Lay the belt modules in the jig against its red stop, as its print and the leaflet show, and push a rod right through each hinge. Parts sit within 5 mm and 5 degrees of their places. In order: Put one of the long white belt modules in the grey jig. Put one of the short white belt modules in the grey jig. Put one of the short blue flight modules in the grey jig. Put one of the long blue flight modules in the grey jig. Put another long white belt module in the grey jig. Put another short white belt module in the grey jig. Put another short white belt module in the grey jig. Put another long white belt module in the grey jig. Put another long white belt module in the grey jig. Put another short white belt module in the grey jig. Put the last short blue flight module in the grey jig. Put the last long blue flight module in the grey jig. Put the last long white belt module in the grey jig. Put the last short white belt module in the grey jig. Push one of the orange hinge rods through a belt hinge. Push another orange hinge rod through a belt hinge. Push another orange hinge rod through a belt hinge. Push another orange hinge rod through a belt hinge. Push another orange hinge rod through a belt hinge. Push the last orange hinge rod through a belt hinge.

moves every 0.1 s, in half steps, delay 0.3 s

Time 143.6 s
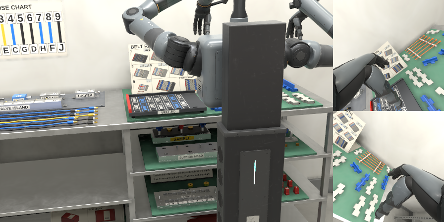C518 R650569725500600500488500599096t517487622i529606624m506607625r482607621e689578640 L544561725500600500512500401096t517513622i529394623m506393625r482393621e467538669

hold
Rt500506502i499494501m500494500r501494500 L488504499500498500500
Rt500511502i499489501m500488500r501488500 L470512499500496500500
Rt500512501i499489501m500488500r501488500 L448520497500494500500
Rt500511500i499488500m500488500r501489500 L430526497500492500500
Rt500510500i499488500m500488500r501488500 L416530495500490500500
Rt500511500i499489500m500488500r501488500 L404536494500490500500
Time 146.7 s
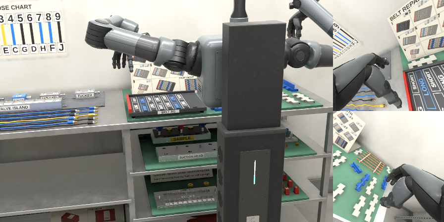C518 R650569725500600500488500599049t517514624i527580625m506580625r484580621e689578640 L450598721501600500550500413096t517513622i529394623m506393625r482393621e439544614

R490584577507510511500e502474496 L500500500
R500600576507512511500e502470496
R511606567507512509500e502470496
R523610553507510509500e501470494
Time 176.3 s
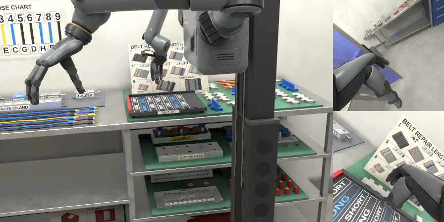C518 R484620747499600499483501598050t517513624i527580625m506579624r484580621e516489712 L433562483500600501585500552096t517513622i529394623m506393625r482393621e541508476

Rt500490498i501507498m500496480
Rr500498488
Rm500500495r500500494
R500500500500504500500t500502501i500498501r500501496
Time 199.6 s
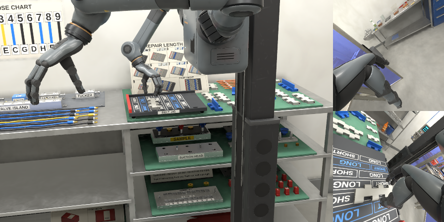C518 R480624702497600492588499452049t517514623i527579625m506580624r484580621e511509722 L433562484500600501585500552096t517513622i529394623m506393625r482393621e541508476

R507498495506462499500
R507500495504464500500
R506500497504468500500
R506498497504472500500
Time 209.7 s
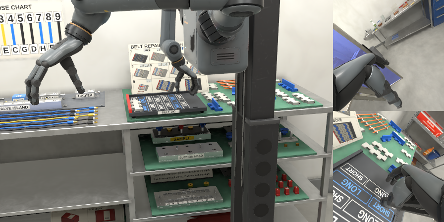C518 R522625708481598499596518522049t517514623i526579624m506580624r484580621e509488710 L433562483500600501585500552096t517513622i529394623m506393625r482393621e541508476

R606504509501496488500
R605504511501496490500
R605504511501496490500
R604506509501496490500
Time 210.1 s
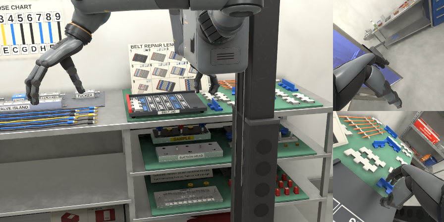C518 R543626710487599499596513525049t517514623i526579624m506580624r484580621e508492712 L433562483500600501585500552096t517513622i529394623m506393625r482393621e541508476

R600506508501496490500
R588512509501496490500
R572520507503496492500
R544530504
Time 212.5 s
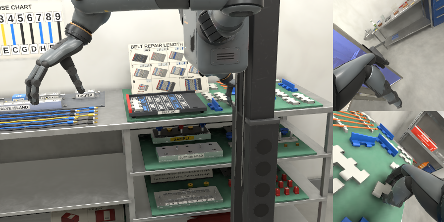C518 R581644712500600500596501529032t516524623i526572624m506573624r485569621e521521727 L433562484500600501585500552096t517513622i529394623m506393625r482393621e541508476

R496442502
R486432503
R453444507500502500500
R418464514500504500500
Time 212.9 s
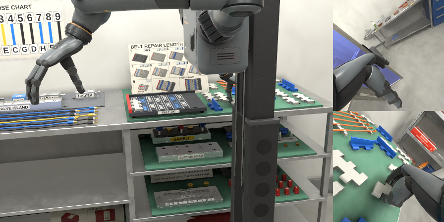C518 R581638712499600500596501529032t516523623i526572624m506572624r486568621e520518726 L433562484500600501585500552096t517513622i529394623m506393625r482393621e541508476

R399486520500504500500
R393498521500504500500
R391502521500506502500
R391502523498506502500
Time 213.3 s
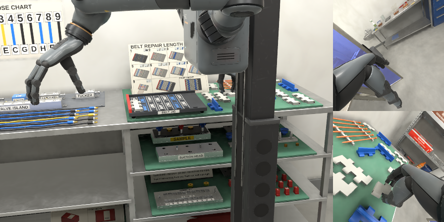C518 R568627714500600500596500527032t516523623i526572624m506572624r486568621e513503720 L433562483500600501585500552096t517513622i529394623m506393625r482393621e541508476

R391502521498504502500
R395500519500504502500
R395500519500506502500
R393502521500506500500t503518496
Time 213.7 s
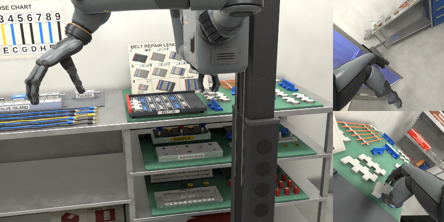C518 R548628719500600500597500524032t516523623i526572624m506572624r486568621e509495715 L433562484500600501585500552096t517513622i529394623m506393625r482393621e541508476

R393502521500504500500
R395502519500504502500
R395500519500506502500
R395500521500506502500
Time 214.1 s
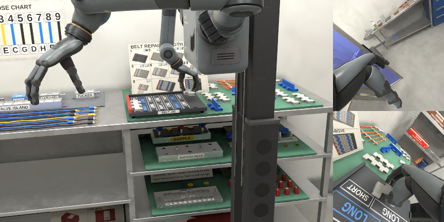C518 R522628724501600500598499520032t516523623i526572624m506572624r486567621e510494715 L433562483500600501585500552096t517513622i529394623m506393625r482393621e541508476

R395500519500504502500
R395502519500504500500
R397502520500506500500
R401502520
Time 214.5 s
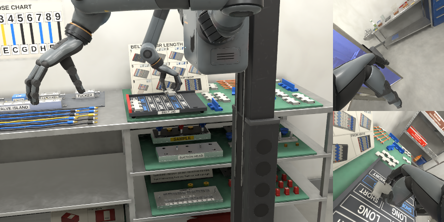C518 R502628728500600500599500516032t517523623i526572625m506572624r486567621e511501719 L433562484500600501585500552096t517513622i529394623m506393625r482393621e541508476

R412512513502504502500
R427522505
R448526499e483564504
R466524497500500500500e482542498 Le500500500
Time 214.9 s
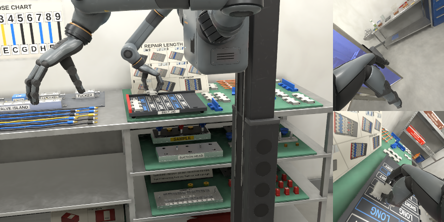C518 R477629732500600499599500513032t517523623i526572625m506572624r486567621e511516724 L433562484500600501585500552096t517513622i529394623m506393625r482393621e541508476

R484516498
hold
hold
hold
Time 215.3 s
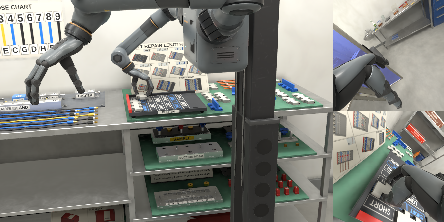C518 R466634732500600499599500512032t517523623i526572625m506572624r486567621e508531726 L433563484500600501585500552096t517513622i529394623m506393625r482393621e541507476

hold
hold
R494508501502500500500
R490514503
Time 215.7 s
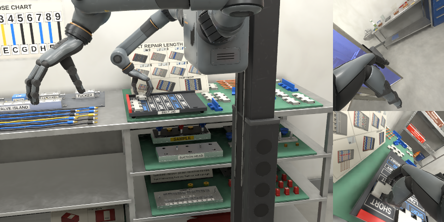C518 R466634732500600499599500512032t517523623i526572625m506572624r486567621e507531726 L433562483500600501585500552096t517513622i529394623m506393625r482393621e541508476

R488512501
R488506499t502514497i499491498m500495499
R492502499t501505500i500497500m500498500
Rt500499500i500501500m500501500r500501500
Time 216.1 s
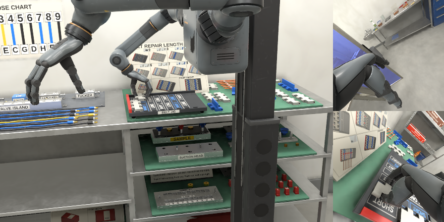C518 R465636733500600500599500512032t517523623i526572625m506572624r486567621e507534725 L433562484500600501585500552096t517513622i529394623m506393625r482393621e541508476

R500500500t500499500i500501500r500502500
Rt500499500i500502500m500502500r500503500
Rt500498500i500502500m500503500r500503500
Ri500503500r500503500
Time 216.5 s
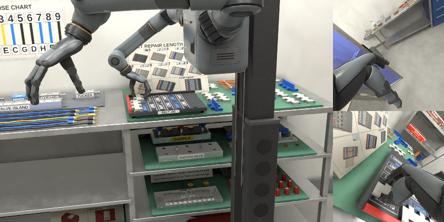C518 R463637732500600500599500512035t517521624i526573625m506573625r486568621e506536725 L433562484500600501585500552096t517513622i529394623m506393625r482393621e541508476

Rt500498500i500502500m500501500
Rt500498500r500505500
hold
R502500500502500502500
R504496502502500516500
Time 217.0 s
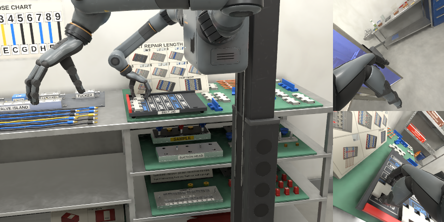C518 R463637732500600500599500512040t517520624i526576625m506576625r485571621e506536725 L433562484500600501585500552096t517513622i529394623m506393625r482393621e541508476

R508492505501498530500
R510490503502498536500
R510490497502498536500
R509492491501498528500
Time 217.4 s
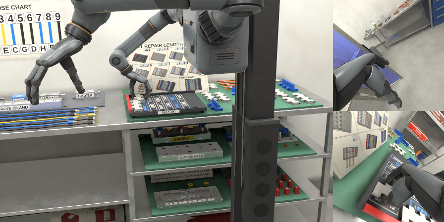C518 R463636733495600501599505512041t517518624i526576625m506576624r485576621e507533726 L433562484500600501585500552096t517513622i529394623m506393625r482393621e541508476

R507496489500500518500
R505498488
R501500490
hold
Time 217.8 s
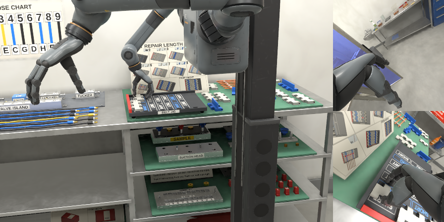C518 R465635733472596503595527513041t517518624i526576625m506576625r485576621e511516724 L433562484500600501585500552096t517513622i529394623m506393625r482393621e541508476

hold
hold
hold
R496500500
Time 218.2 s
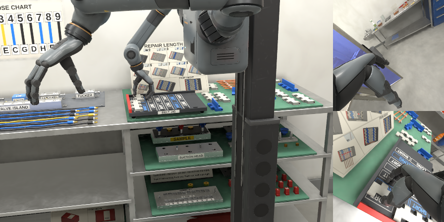C518 R465634730467594503594532513041t517518624i526576625m506576625r485576621e511514724 L433562484500600501585500552096t517513622i529394623m506393625r482393621e541508476

R492502499500498500500
R488502499
R486500499
R484498498
R482500496
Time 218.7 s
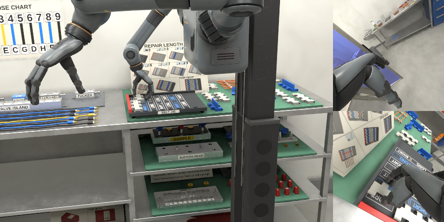C518 R464634730467594502594532514041t517518624i526576625m506576625r485576621e511515724 L433562483500600501585500552096t517513622i529394623m506393625r482393621e541508476

R482500496
R486500499
R492500499
hold
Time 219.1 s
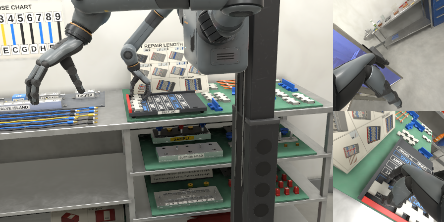C518 R461634730467594502594532514041t517518624i526576625m506576625r485576621e511517725 L433562484500600501585500552096t517513622i529394623m506393625r482393621e541508476

hold
hold
hold
R506482501
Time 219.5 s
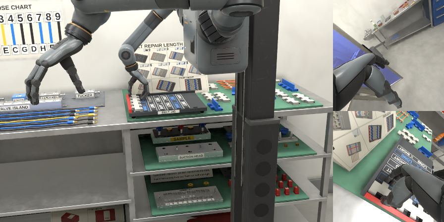C518 R459634729467594502594532514041t517518624i526576625m506576625r485576621e511519725 L433562484500600501585500552096t517513622i529394623m506393625r482393621e541508476

R516462502
R528448499
R543446494500500498500t500504500i500497500m500497500r500497500
R570466485501496492500t500506500i500495500m500495500r500495500
R593492479499494490500i500495500m500495500r500495500
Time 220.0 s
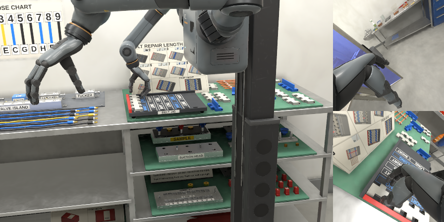C518 R461629730467594502594532514041t517518624i526576625m506576625r485576621e511513724 L433562484500600501585500552096t517513622i529394623m506393625r482393621e541508476

R603504476499496490500t500505500i500495500m500495500r500495500
R605506477499496488500t500504500i500495500m500495500r500495500
R605506477499496488500i500498500m500499500
R607506475499496488500t501509498i500495499m500498499
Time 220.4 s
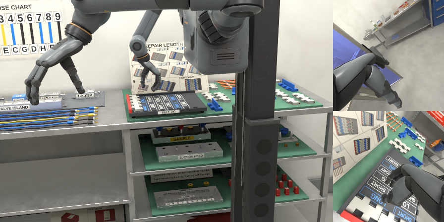C518 R478623726472596502595528516031t517523624i526571625m506571625r485571621e510497717 L433562483500600501585500552096t517513622i529394623m506393625r482393621e541508476

R605504475499494488500t500501500i500498500m500499500
R605504475499494488500t501507498i500495499m500497499
R605504477499496488500t500497501i500501501m500499501
R605506477499496488500i500501500
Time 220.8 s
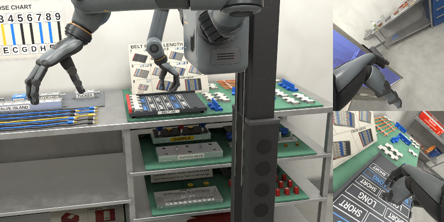C518 R499625721479598501596521519023t517528623i525567625m506568624r486567621e510490712 L433562484500600501585500552096t517513622i529394623m506393625r482393621e541508476

R605506475499496488500
R603506474499496488500
R603504476501496488500
R601504476501496488500
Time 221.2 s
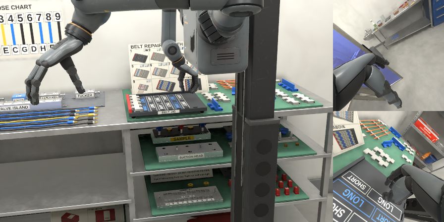C518 R525626715488599500597512523021t517529624i525566625m506566625r486567621e508489710 L433562484500600501585500552096t517513622i529394623m506393625r482393621e541508476

R591508479501496490500
R576514482501498490500
R547524489
R522530496500498496500
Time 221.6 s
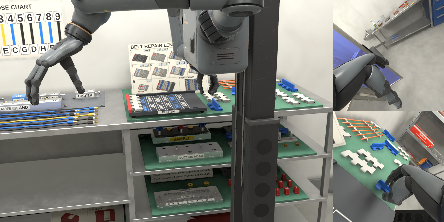C518 R547627710496600500597504526022t517528624i525566624m506566625r486567621e507494713 L433562483500600501585500552096t517513622i529394623m506393625r482393621e541508476

R508522499
hold
hold
hold
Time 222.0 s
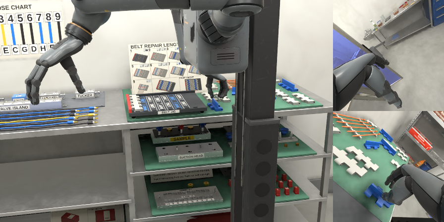C518 R556631708499600500596501527022t517528624i525566624m506566625r486567621e510503719 L433562484500600501585500552096t517513622i529394623m506393625r482393621e541508476

R492516499500502500500
R486532499t500503500i500498501m500496500r500497500
R488534499t500504500i500496501r500495500
R496528500t500502500i500499500m500499500
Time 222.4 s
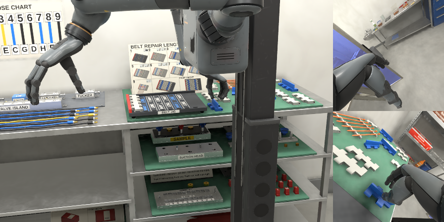C518 R556632707500600500596500527022t517528624i525566624m506566625r486567621e511504720 L433562483500600501585500552096t517513622i529394623m506393625r482393621e541508476

R500516500t500507499i500496499m500497499
R500506500t500501500i500498500m500499500
Ri500498500
Rt500501500i500498500m500498500r500497500
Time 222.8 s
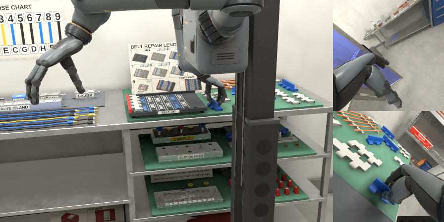C518 R555639707500600500596500527016t517531624i525564625m506563625r486562621e514510723 L433562484500600501585500552096t517513622i529394623m506393625r482393621e541508476

Rt500504500i499494500m500494500r500495500
Rr500495500
Rt500504500i499494500m500494500r500494500
Ri500495500m500494500r500494500
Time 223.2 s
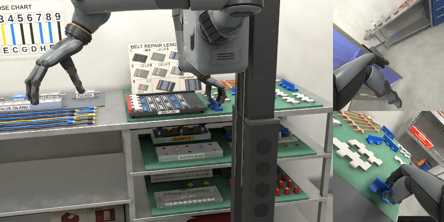C518 R554640707500600500596500527012t517533624i525561625m506562625r486561621e514511724 L433562483500600501585500552096t517513622i529394623m506393625r482393621e541508476

Rt500504499i500496499m500499499r501494500
Rt501512496i499493497m500498498
Rt502519492i499490495m500497497
Rt502520492i499489495r500496498
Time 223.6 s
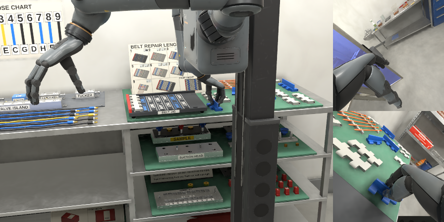C518 R555639707500600500596500527003t517535624i524556626m506554626r487553621e514511724 L433562484500600501585500552096t517513622i529394623m506393625r482393621e541508476

Ri499487495m500495498
hold
hold
R500480500
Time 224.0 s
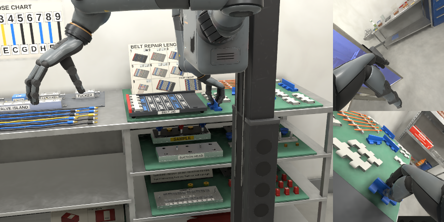C518 R554640707500600500596500527001t517538623i524556625m506554624r487552622e514511724 L433562484500600501585500552096t517513622i529394623m506393625r482393621e541508476

R498458500
R492440499
R480432496
R447448491
